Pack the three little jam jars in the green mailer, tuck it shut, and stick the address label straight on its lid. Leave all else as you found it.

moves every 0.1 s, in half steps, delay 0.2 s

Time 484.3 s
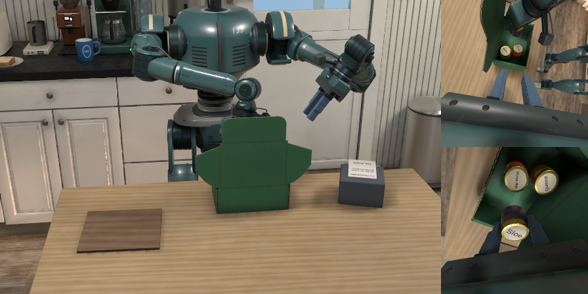C523 R511670602483597480577500436047e451606642 L559633610443582494490500599028e608627676

R502560501
R500544500500500500511
R500522500
hold
R500500500
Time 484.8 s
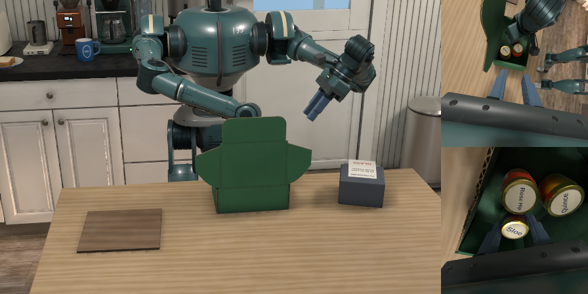C523 R511687601483597480577500436055e453616642 L559634610443582494490500599028e608627676

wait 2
R498474499 L513506486500500504500
R498446499501502498500 L527512471499500511500
R499424502503510493500 L535516453499500517500
R495414506508520488500 L539522441498500519500
R485406513509526485500 L531532435497500521500
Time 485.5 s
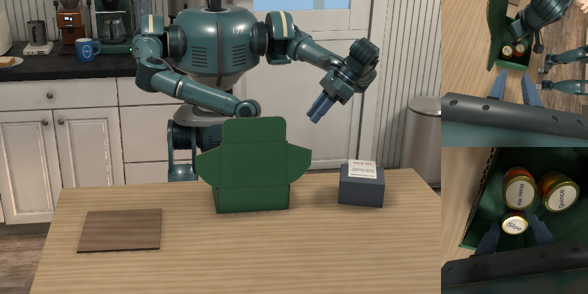C523 R511681601484597480577500436058e452613642 L562635607440580494490500599028e608627676

R477412516509528485492 L515542439497500521500
R472416513508530482500 L493542459498500514500
R466420506510530483489 L478536481498500508500
R460422497510530483500 L481522493
R458430487510528483492
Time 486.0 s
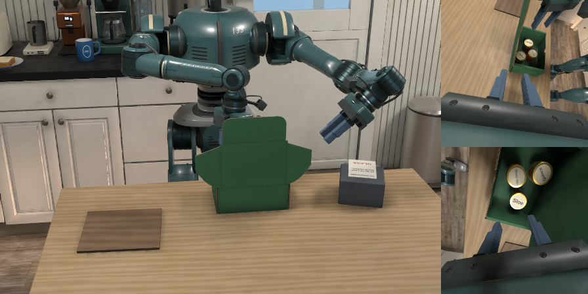C523 R507659605494599490560495420050e441603641 L567643592427568493490500600028e599626669

R455442473510530483500
R453454458510530483494
R457466447510528483500
R460476439510528483500
R462486436508530482500
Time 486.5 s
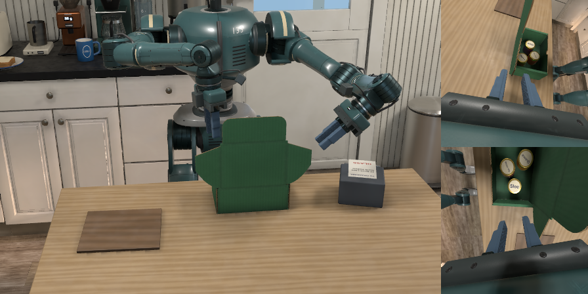C523 R495641600509600498535495407029e429598643 L565646592426567493490500600028e598628668

R465494437508528484500
R479514455506520487500
R496528476503514493500
R502524490
R502510496500502500500
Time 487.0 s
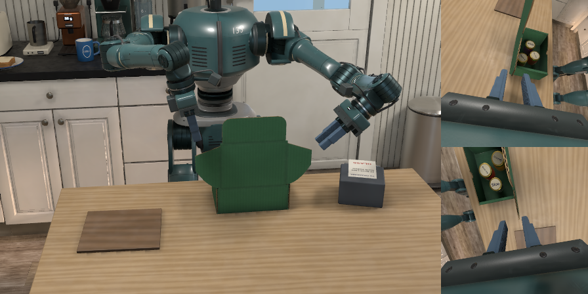C523 R486638585524597503512500401029e429600643 L565646592426567493490500600028e598628669

hold
hold
R507514499500498500496 L487512499500500500496
R512530499500498500492 L476524500500500500492
R513538500 L472528498
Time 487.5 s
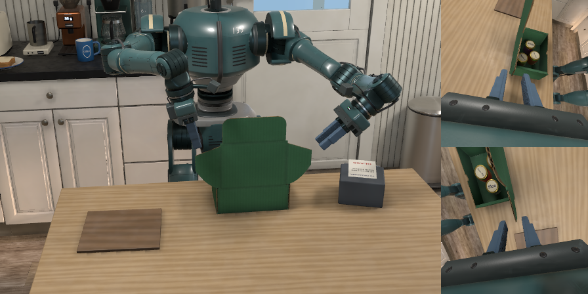C523 R486642583526597502509500400029e429602643 L565646592426567493490500600028e598628669

R513536500500498500496 L474524499500500500496
R511534501 L472524498
R509532500 L475522497
R504520500 L486514498
R502508501 L496506500
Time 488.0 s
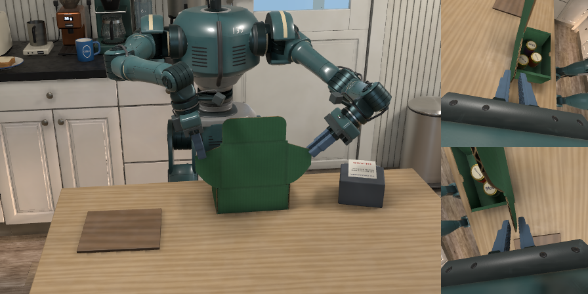C523 R489650583525597503510500401017e431606642 L558652591426567493490500600016e597633669

hold
R500500500500502500484 L500498500500500500484
hold
hold
hold
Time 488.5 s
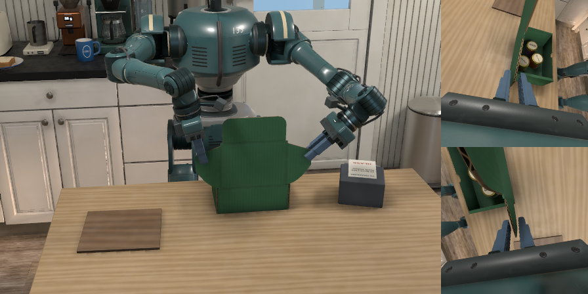C523 R490653583525597503510500400017e432607642 L556654591426567493490500600012e596634669

hold
hold
R498498504498508499500 L500500504500490500500
R498498508498518499500 L500500509500480500500
R499498513498528499500 L499500513500472500500
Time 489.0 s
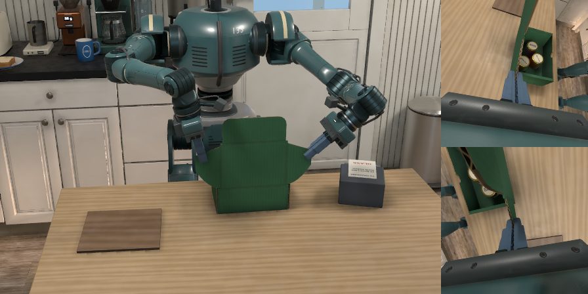C523 R490653583525597503510501400002e432607642 L556654591426567492490500599002e596634669

R499498515501536498500e469490505 L498500514503466499500e542526548
R501498516501538498500 L497500516503462499500
R503498517501538498500 L497500516503462499500
R504498515498538499500 L496498514501462498500
R504498515498538499500 L494498513501462498500
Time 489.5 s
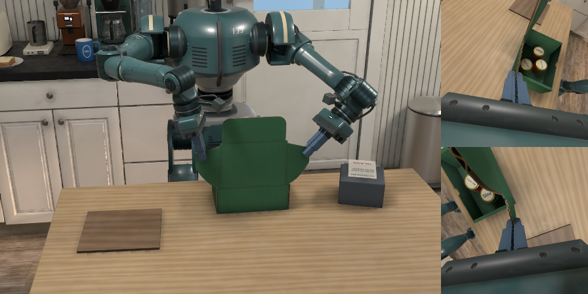C523 R490653586525597496484500401002e425606643 L555654594430567473465500594002e605641680

R506498516500538500500 L493500514503462499500
R507498514500538500500 L491500514503462499500
R507500512500538500500 L490500513503462499500
R509500513498538499500 L489500510503462499500
R509500513498538499500 L489500510502462501500
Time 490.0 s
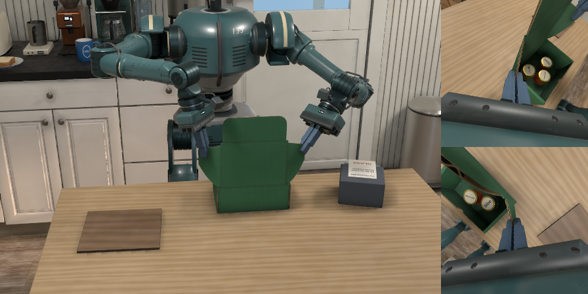C523 R492653590522597488452500413002e421604644 L553654598444567451435501576002e612645690

R512498512498538499500 L489500510502462501500
R513498510500538500500 L487500509503462499500
R511500510500538500500 L485500508503464499500
R513500510496538498500 L485500508500464500500
R512500512495536497500 L485502508497464501500
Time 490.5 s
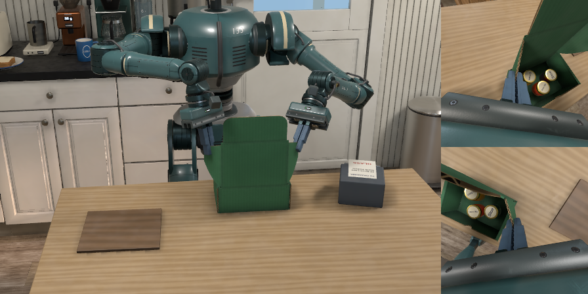C523 R494653593517597481427500432002e422602644 L551654600461566436414501552002e612647692

R514502513493536497500 L485502508496464500500
R514504513490536498500 L485504508495464502500
R514504513490536498500 L485506508493464501500
R514504513489536495500 L484506510491464500500
R515504511487534494500 L482506509490466502500e461522484
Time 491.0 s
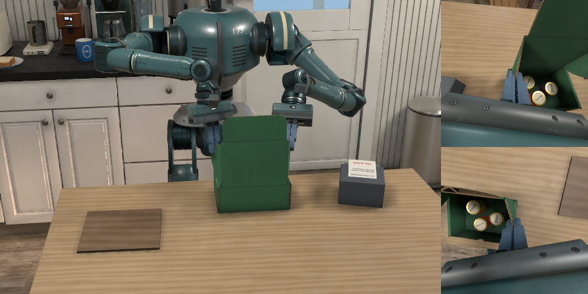C523 R497653596510596472407499464002e424601644 L546654602488563423401501517002e605652689

R515506511486534493500 L484508510488468503500e463522489
R510512516477524493500 L488512512479478501500e479526508
R504516520469514495500e492496503 L492516518471488500500e496530531
R501520522465504495500 L494518522466496497500e510528544
R499522522463500494500 L497520521465500495500
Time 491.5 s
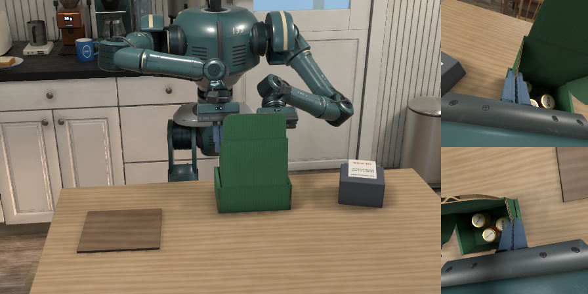C523 R501655600503591458400500493002e427600643 L543656605511552415401499487002e596659687

R499526522463500494500 L498524519465500495500
R500526520465500495500 L499524517465500495500
R501524516469500495500 L498522514471500495500
R501518512476498495515 L498516510478502496500
R501512507 L498510504488502497500
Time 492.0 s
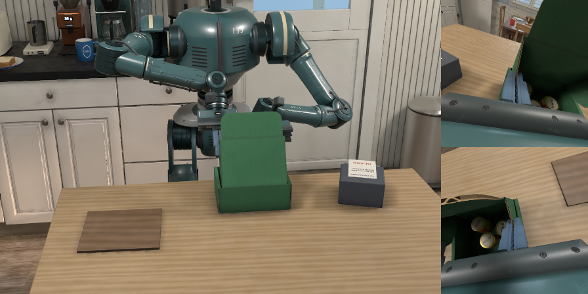C523 R500661605505571430400502495002e425603643 L542662610514521403401497485002e598667700

L497502501
R500500500500500500500
L500498500498498499500
hold
hold
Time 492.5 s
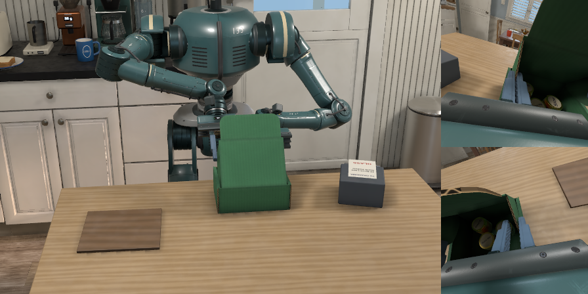C523 R500664606507563423400503494017e426606643 L541665611513512402401497486002e599668704

R499486515498496499500e495488502
R499472530496492498500e489478504
R504464535495482496500e474476508
R510466531494470493500e461480513
R516464527494464493500
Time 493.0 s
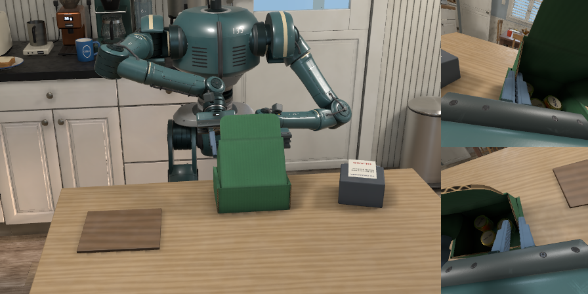C523 R500661610509562422400503491017e424604643 L541665611514512402401496486002e599668704

R518464528492464494500
R520460527492464494500
R519462526492464494496
R520460523493464492500
R521458521493464492500e461480522
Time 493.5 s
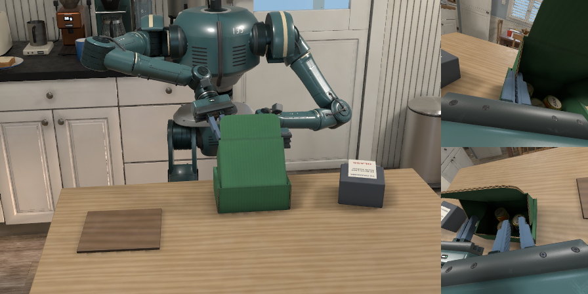C523 R504652617535556425408507462017e414599647 L542665611514512402401496486002e599668704

R521456516493464492497
R521454512492464494496
R520454505492464494500
R521456499492466494500
R519458489493466492500
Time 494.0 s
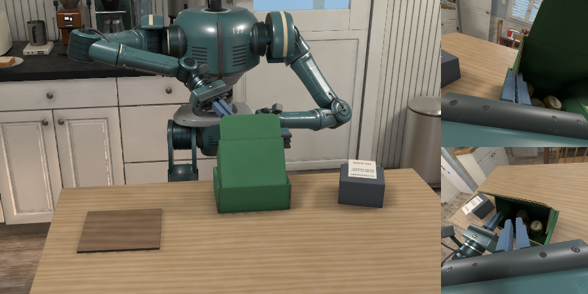C523 R510640622562548438426508433008e404595653 L542665611514512402401497486002e599668704

R514464480494464493492
R506476468494462493500
R503488461493464492500
R497500459493464492500
R495508458493464492500e537454495
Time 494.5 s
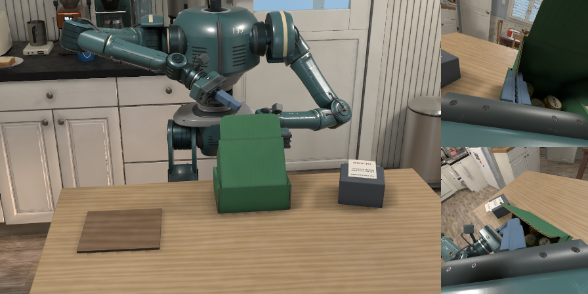C523 R514630618581541458452507413000e399588658 L542665611514512402401497486002e599668704

R491512458493464492500
R489514462493466492500
R489520481495472496500
R494524504497480496500
R496524522
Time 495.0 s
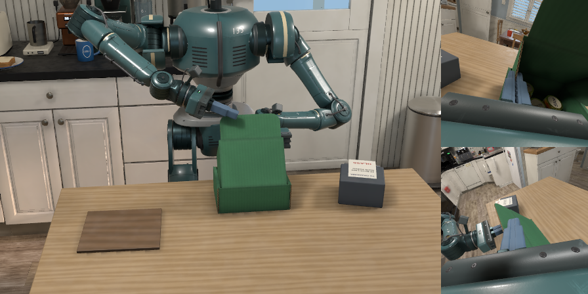C523 R512632607593532484482502402000e408580656 L542665611514512402401497486002e599668704

R496524531498496499500
R496532536
R496540536
R497540539
R497536540
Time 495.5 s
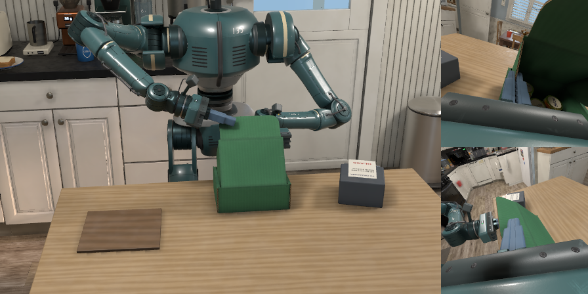C523 R511638611595531492491499400000e406584654 L541665612514510401401496486002e599668704

R497536534
R498542523
R500544504502500501500
R502540492 L503500499499498497513
R502526492
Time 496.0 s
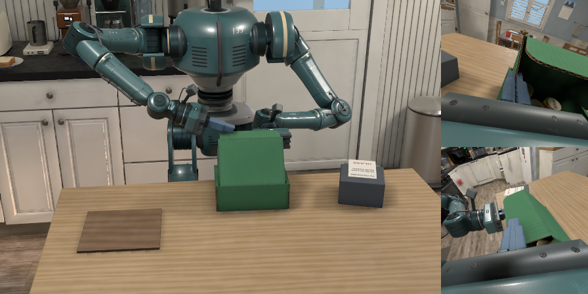C523 R510648619595531492492499400000e402592654 L541665612513511401401496487002e599668704

R500512496
L498500499
hold
hold
hold
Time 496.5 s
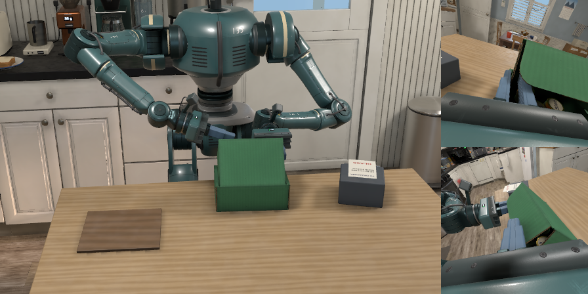C523 R511653618595531492492500400000e403596653 L542665611514510401401497486015e599668704

hold
L498498528503502499500
L504498553507504499500e524492524
L538502560514508498500e565462541
L579506548522512495500e599424553
L604504529528516493500e612390557
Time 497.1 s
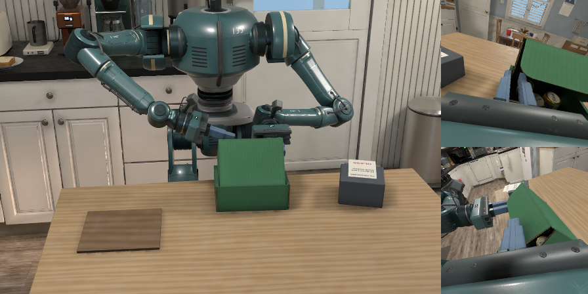C523 R511653618595531492492500400000e403596653 L542664617512512402401497487015e601668707

L604496504529516494497e601376549
L596482474529516494500e574376526
L583472450529516496497
L564460430530514497500
L535456421530514497500
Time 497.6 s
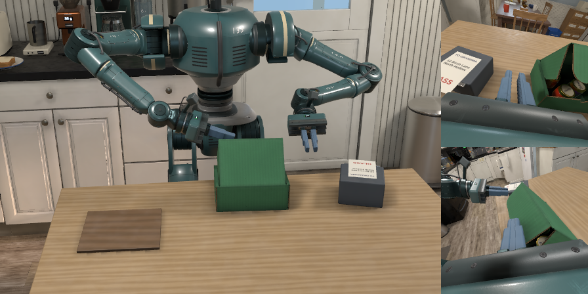C523 R511653618595531492492500400000e403596653 L568663620500537407400505502008e625641718

R499502497 L481460423530516497500
L433474436530516497492
L401484452531518495500
L389492463531518495500
R501504498 L384496474529518494500
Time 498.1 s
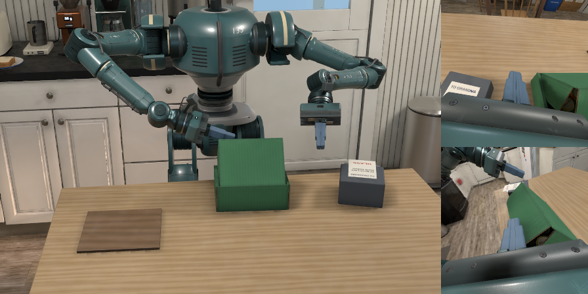C523 R511653618595531492492500400000e403596653 L568654603491558419402506516000e624633702

R504506497 L386500480529516494500e421488399
R505506498 L385500481531516495500e414480405
R505506498 L384500483531516495500e406474412
R504508497 L385500486530516497500e401478425
R504508495 L391500489529516496500e399478437
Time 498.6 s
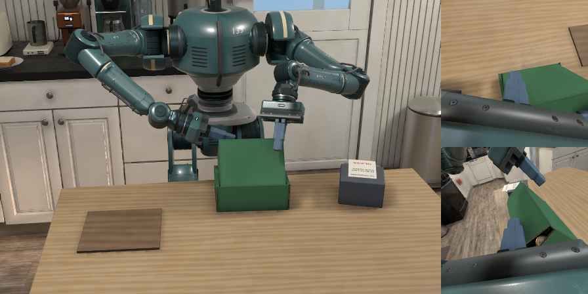C523 R511654618595531492491500400000e403597653 L535652595483581443406505535000e603632674

R503508495 L411506496524514496500e415484456
R503506495 L438510504517510497500e442488473
L468508507509506500500
hold
R503502499 L501500498500500500500
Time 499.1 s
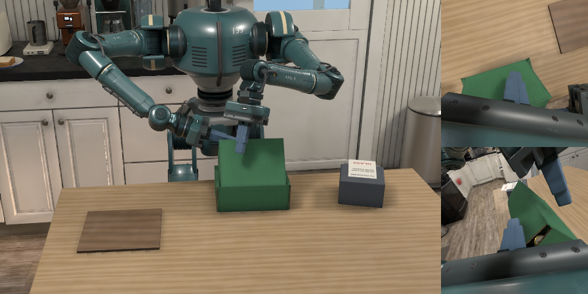C523 R511655617595531492491500400000e404598652 L512653595481591464411500546000e580626659

hold
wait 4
L503502499
hold
hold
hold
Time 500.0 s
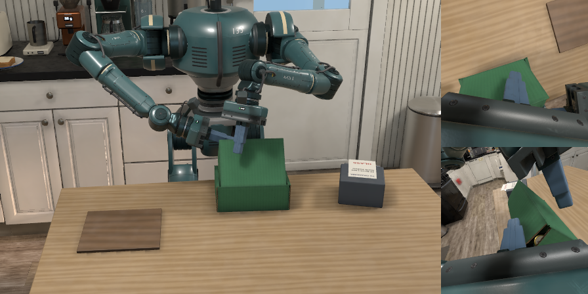C523 R511655616595531492491500400000e404598652 L512653595481591464412500547000e579626659

L500510509
L502518519
L502518519
R503502499 L500510513
R503508493500506500500 L499508511
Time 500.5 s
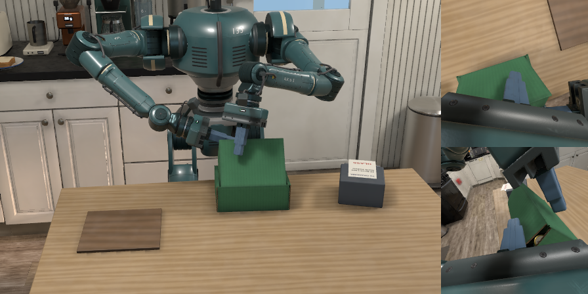C523 R511655616595531492491500400000e404598652 L512656597481591464412500547000e581628659

R505514489500510500500 L499508511
R503518493 L500512513
R503520499 L499514517
R502524501 L500518520
R501524503 L497520521
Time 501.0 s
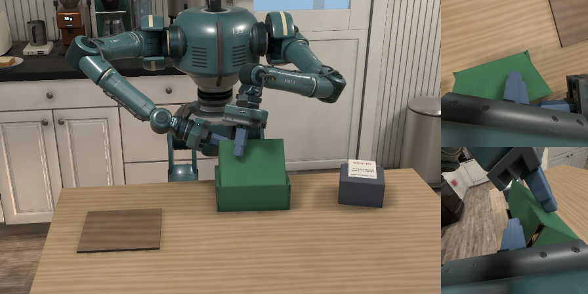C523 R512659616594531488487500401000e404601652 L512657600481591463411500546000e582630661

R499516502 L497516516
hold
hold
hold
R502510501498502499500 L501516512
R502522505 L501524521
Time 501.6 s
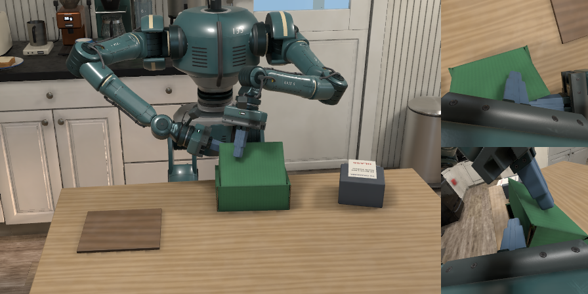C523 R512663617594531488487501401000e404605651 L512660603481591463411500546000e584631662

R503524508 L501528522
R501520507 L500528518
R495512511499502497500 L499530515
R487502514 L498532514
R473496520 L499536513
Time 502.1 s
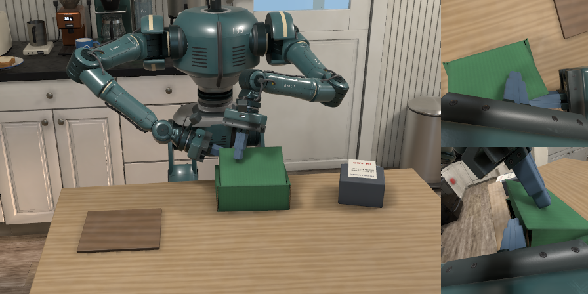C523 R512669619594532488487500401000e403610652 L512663606481591463411500547000e586634663

R459494527 L499536511
R448498531 L500530509
R442500526 L499528506
R447500519 L500526504
R457498515 L499524502
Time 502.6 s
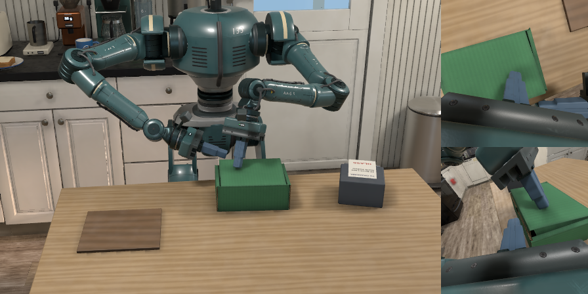C523 R504669625594531486486500401000e394611657 L512671608481591464412500547000e587638665

R474500508
L500510500
hold
hold
hold
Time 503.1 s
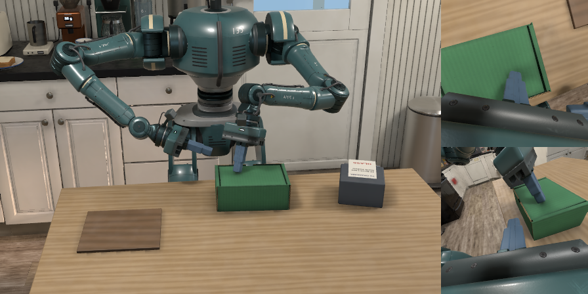C523 R494669628594531486486500401000e388608663 L512674609481591463412500547000e587640666

hold
hold
R499502497
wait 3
R506496487504506506500 L504486502503500504500
R512490475507514512500 L514460504504496511500
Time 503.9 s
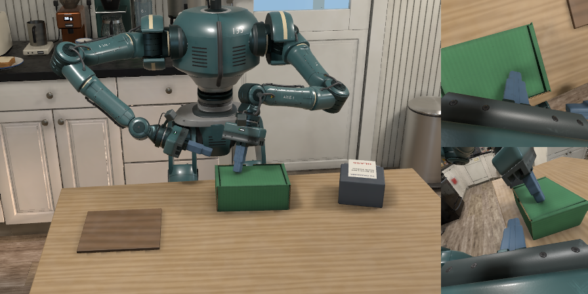C523 R494669628594531487486500401000e388608662 L512674609481591464412500547000e587640666

R520484463510522516500 L535434505503492521500
R520482457511526519500 L556430513506488529510e567486536
R521482455512528521500 L571438518508486535507e578490550
R520482452512528521500 L579450519509484537506
R519484454512528521500 L586466520508486535500
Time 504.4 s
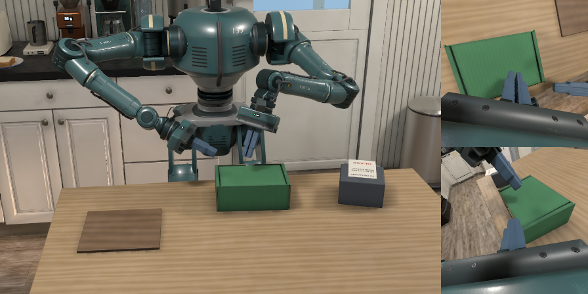C523 R497666621588541476472505404000e391605660 L519663611470589466410486542003e595637670

R518480451512528521500e541466475 L589478522508486535507
R517482455512528521500e549454475 L590488525508486535500
R517482455510528520500e556450475 L591494523508486535503
R517482455512528521500e561450478 L591500523508486535500
R518480453513528519500e567450480 L591504523508486535504
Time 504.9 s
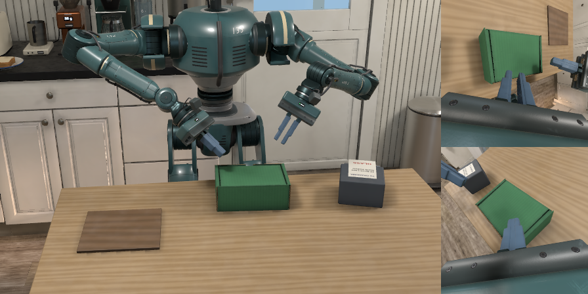C523 R502661609570560462448508415000e400597654 L541655616447578467415454528011e615638690

R517482455512528521500 L589510522509486533500
R517480455512528521500 L590510520509486533504
R516480457512528521500 L589514522508486535500
R515480458510526520500 L587516521508486535503
R514482465509522518500 L587518521508486535500
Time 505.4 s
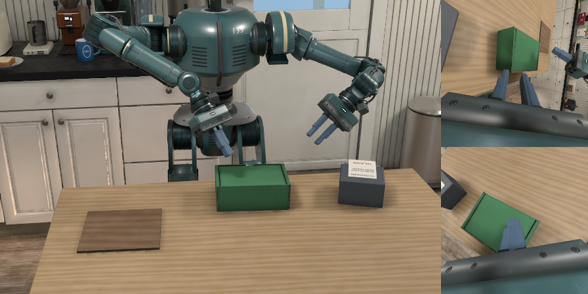C523 R507655596545577455425505434000e418584649 L568656622428559464434426512022e626636712

R511488472507518512500 L586518518508486535500
R507494486504510506500 L586520520508488535500
R503498495501504503500 L586522520508486535500
L586522518508486535500
L587522517508486535500e486536502
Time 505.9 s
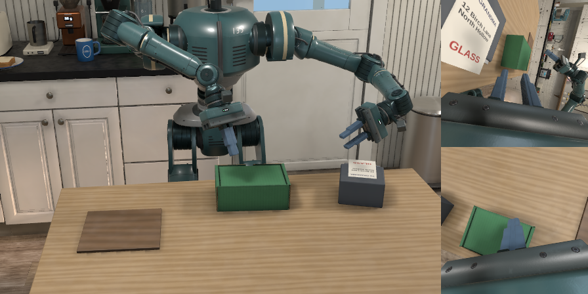C523 R510652589528585455415500447000e432581647 L591661627417537458460408499025e629635725

L587522517508486535500e477554493
L583524517508486535500e470560484
L554520508507490528500e474546479
L522516495507494519500
hold
